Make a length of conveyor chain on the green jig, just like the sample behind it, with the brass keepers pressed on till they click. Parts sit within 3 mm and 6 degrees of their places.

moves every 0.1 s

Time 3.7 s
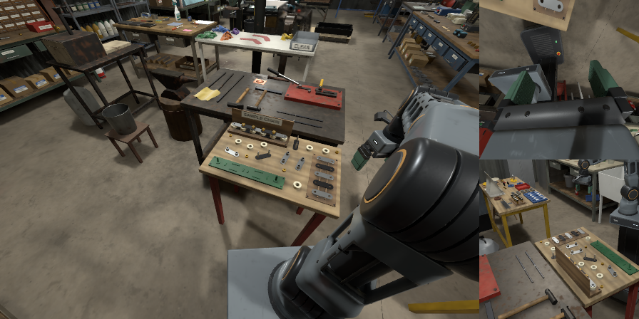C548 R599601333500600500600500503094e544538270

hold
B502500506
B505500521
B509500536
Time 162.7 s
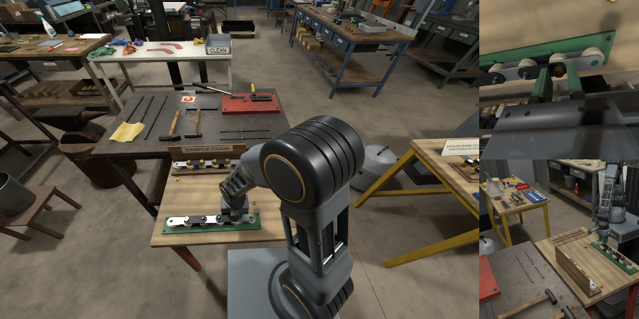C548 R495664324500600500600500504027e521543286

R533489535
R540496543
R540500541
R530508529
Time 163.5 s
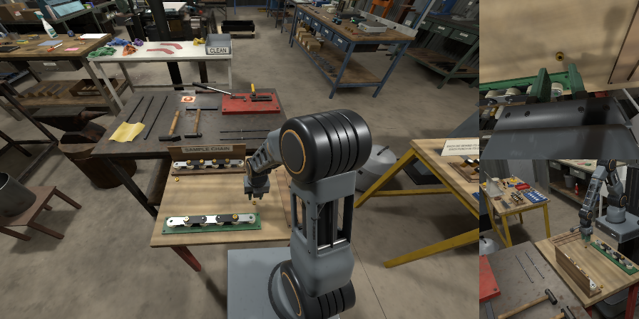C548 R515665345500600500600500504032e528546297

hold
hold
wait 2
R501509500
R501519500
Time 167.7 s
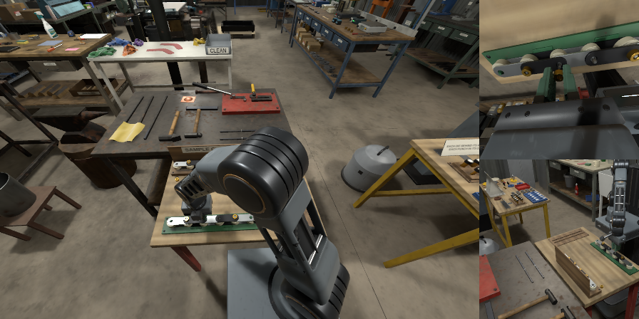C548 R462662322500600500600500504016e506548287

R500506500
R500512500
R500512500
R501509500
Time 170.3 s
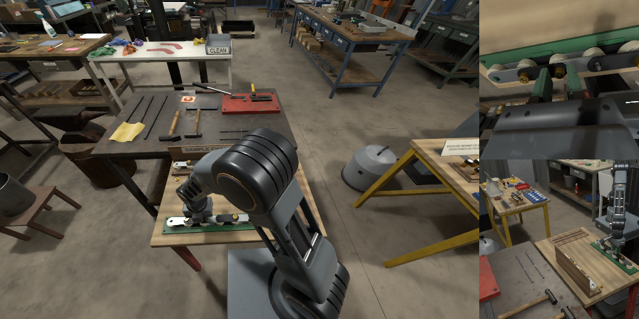C548 R462665323500600500600500504027e504550289

R485478519501500500500
R472482535502500500500
R465491545502500500500
R462497549503500500500
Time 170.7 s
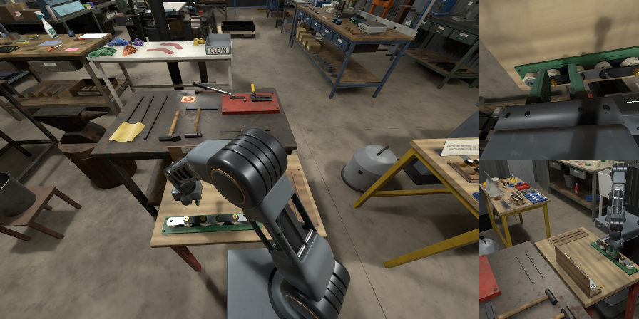C548 R450658338500600503600500504032e501553293

R462501550503500500500
R462501550503500501500
R462501550503500501500
R462501548504500500500
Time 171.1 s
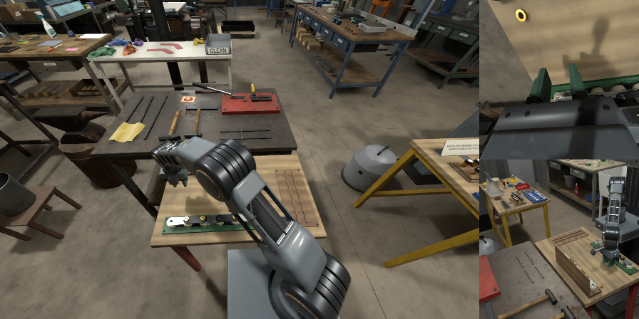C548 R434658360500600506600499504032e491569304

R467502542
R472504537503500501500
R477507531
R484514520502500501500
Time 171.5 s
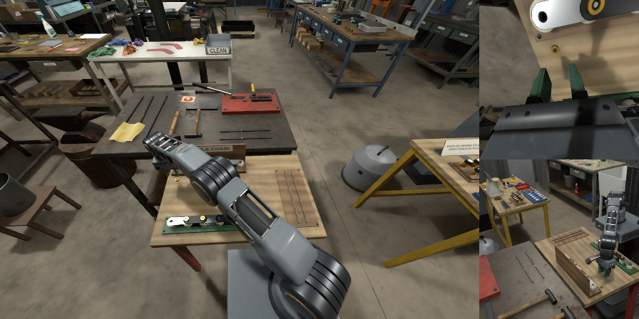C548 R423661375500600509600500504032e484590313

R492518510
R497512504
hold
hold
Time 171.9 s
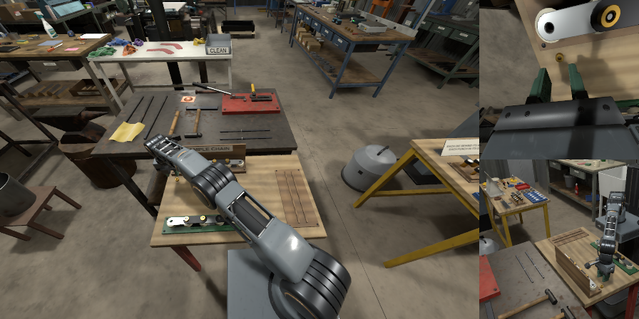C548 R421665377500599510600500504032e482598314

hold
hold
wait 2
R500509500
R500518499
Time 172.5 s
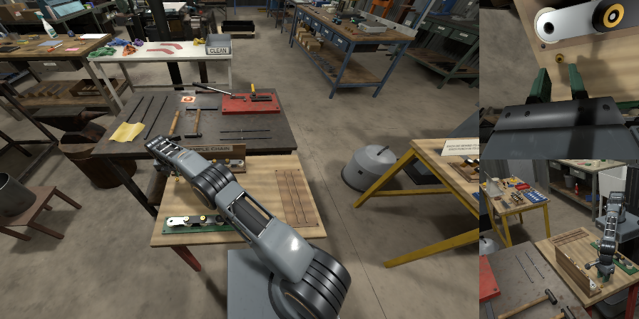C548 R421667377500599510600500504032e482599315

R500528499
R501532499
R501526500
R500514500
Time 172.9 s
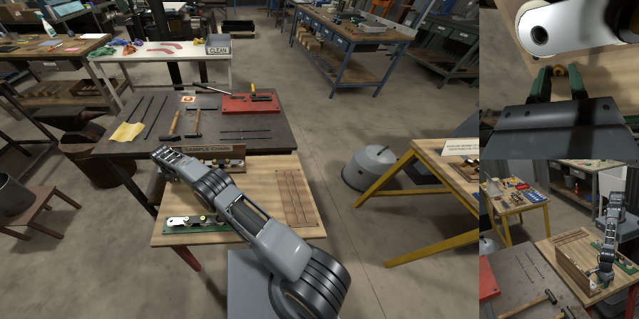C548 R421679376500599510600500504032e481605315

R500506500
hold
hold
R500500500500500500476
hold
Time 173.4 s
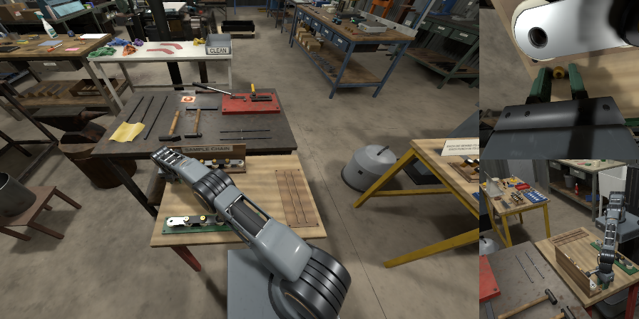C548 R421680376500599511600500504032e481606315

hold
hold
hold
hold
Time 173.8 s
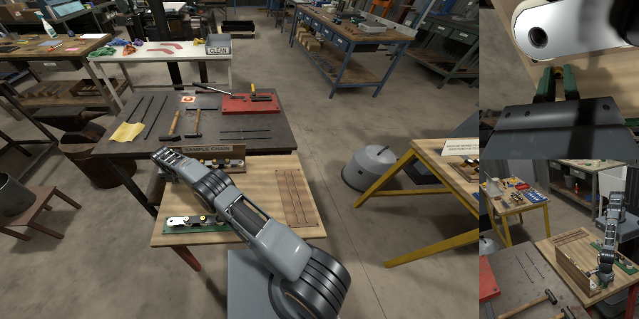C548 R421680376500599511600500504017e481606315

hold
hold
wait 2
R500486500
R501471500
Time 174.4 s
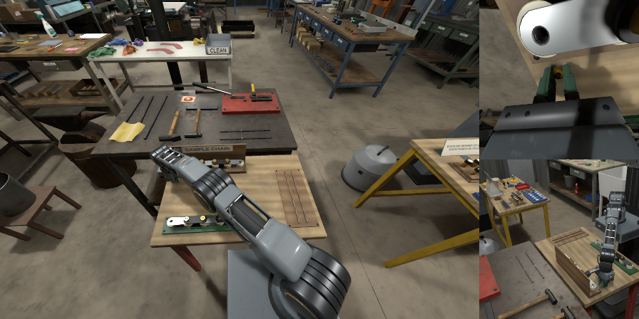C548 R421676376499599511600500504016e481605315

R503455498
R506449494
R515462485
R525483476
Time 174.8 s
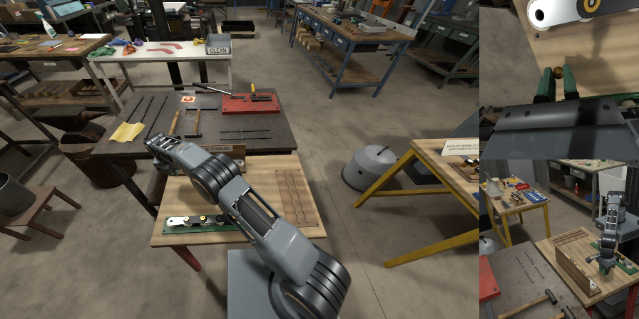C548 R426659372499599511600500504016e484587312

R531493472
R537496466
R544498458
R549499453
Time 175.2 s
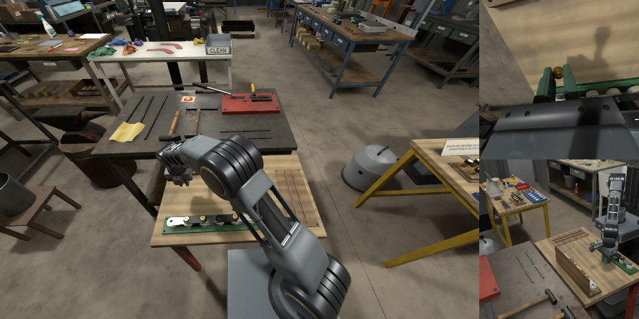C548 R443657356499599511600501504016e494565303

R550500453
R550501453
R550500453
R550500453
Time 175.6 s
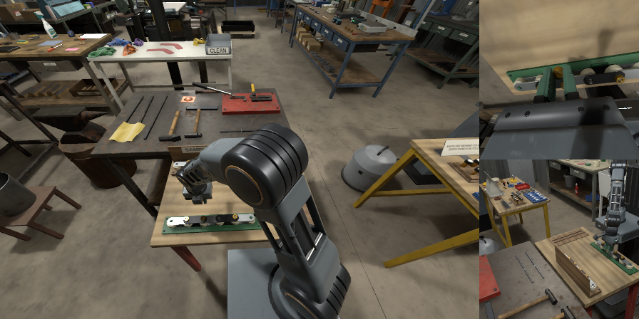C548 R464657335499599511600501504016e507549291

R549501454
R537506465
R522513479
R510512490
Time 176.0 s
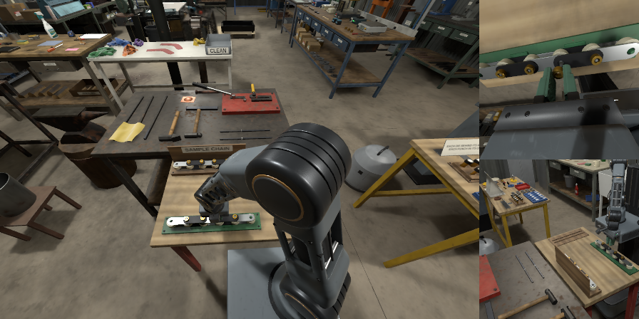C548 R478661322499599511600500504016e515543282

R503505497
hold
hold
hold
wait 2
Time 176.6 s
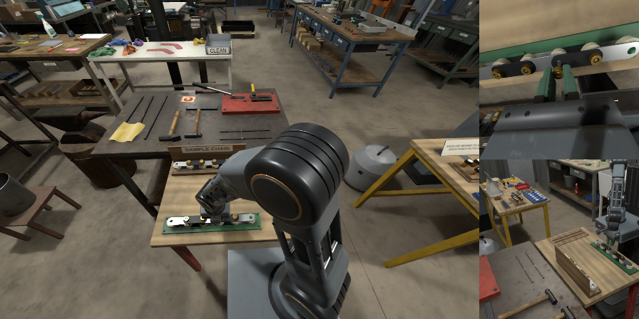C548 R478662321500599511600500504016e515543283

R500506500
R500511500
R500512501
R500509501
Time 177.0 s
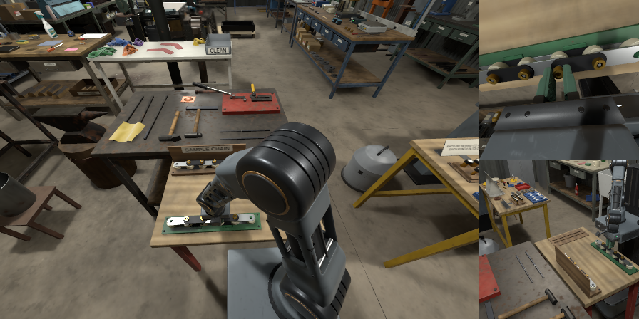C548 R478666322500599511600500504016e513545285

R501507500
R501507500
R500506500
R500504500
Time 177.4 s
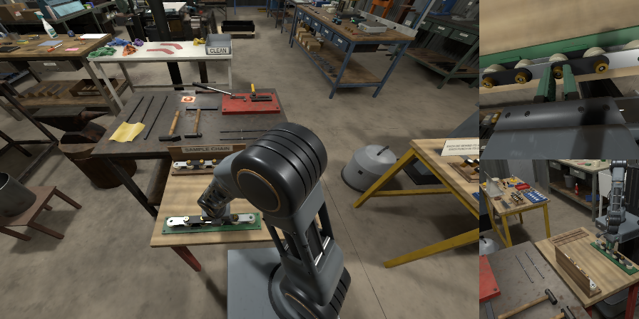C548 R478668322500599511600500504016e511546287

R500504500
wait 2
R500501500
R500498500
hold
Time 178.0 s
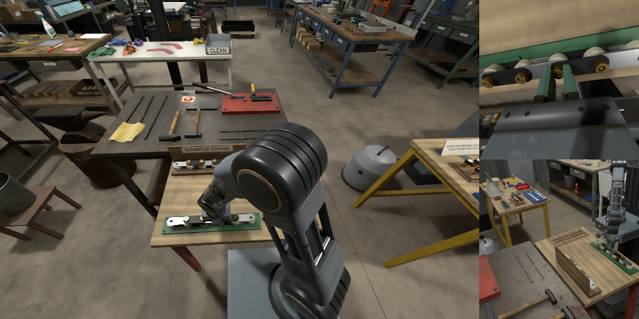C548 R478668321500599511600500504016e511546286

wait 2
R500499500
R500500500500500500515
R500500500500500500511
hold
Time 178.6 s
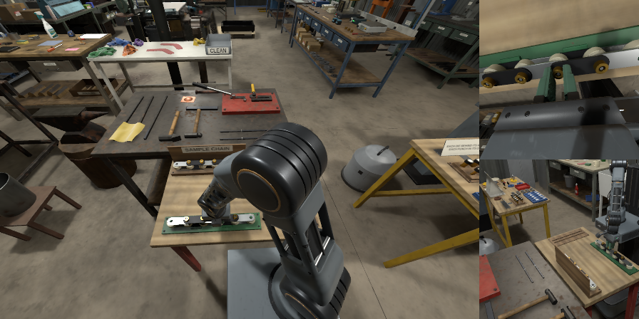C548 R478668321499599511600500503021e511546287

hold
hold
hold
R500499500
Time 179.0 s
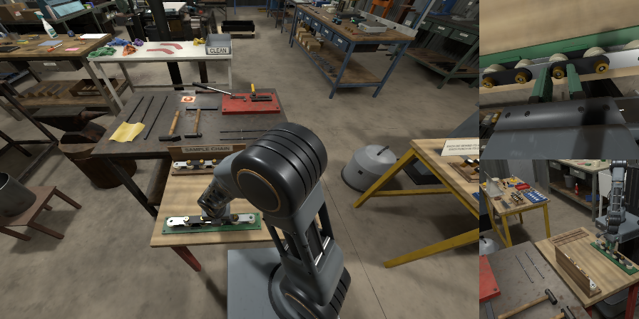C548 R478668321499599511600500503027e511546287

R500491500
R500479500500500500540
R500464500500500500540
R500452501500500500540
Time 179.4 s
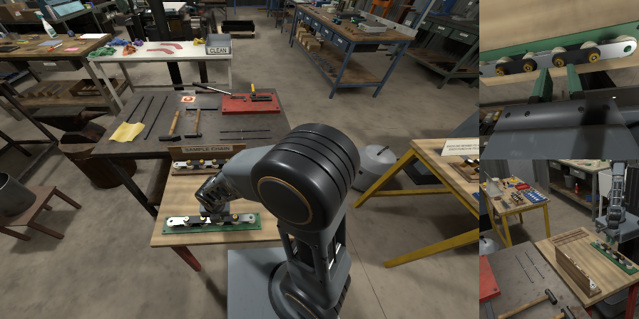C548 R478656321499599511600500504027e517542281

R500448501500500500540
R500449500500500499540
R500460500500500499540
R500472500499500500540
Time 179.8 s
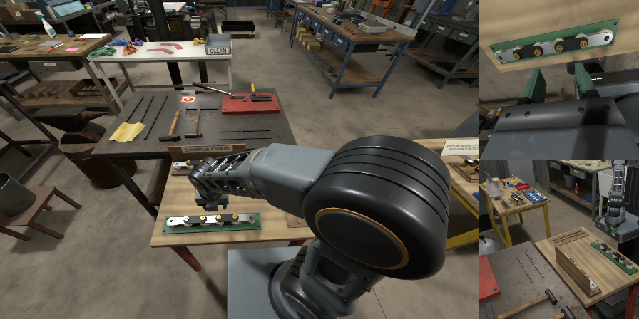C548 R478636321500599511600500504056e529538271

R500487501499500500540
R500496501500500500533
hold
hold
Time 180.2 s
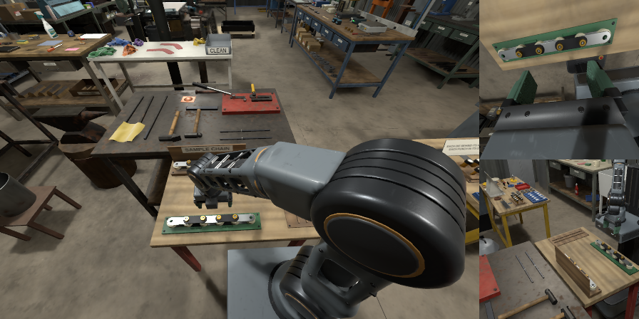C548 R478634322499599510600500504091e531538269

hold
hold
hold
hold
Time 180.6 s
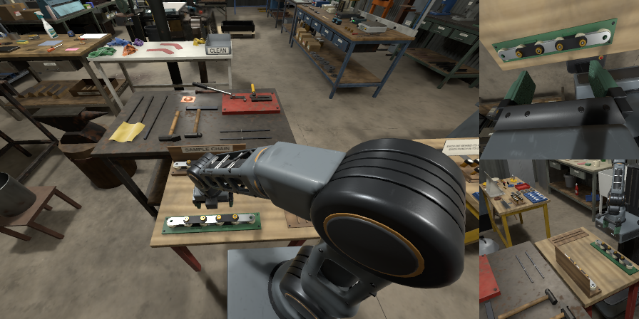C548 R478634322499599510600500504093e531538269

hold
hold
hold
hold
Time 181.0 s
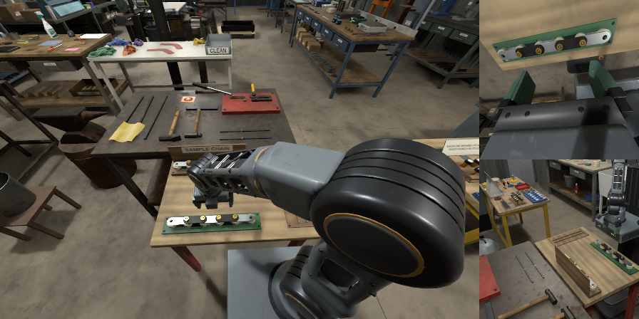C548 R478634322499599510600500504093e531538269

done
